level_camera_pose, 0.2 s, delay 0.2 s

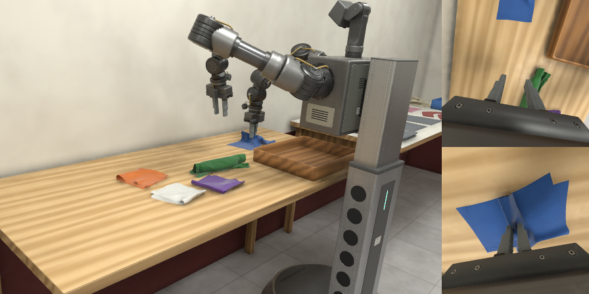R 194 503 1958, 0 100 0, 67 0 75, 10. L 24 344 1700, 14 98 16, 74 0 -68, 39. Base. Camera 1346, 2 28 96, 100 -7 0
R549626739500600500567500575010 L506586675514598516574500432039 B500500500

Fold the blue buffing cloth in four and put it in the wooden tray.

R548627739500600500567500575025
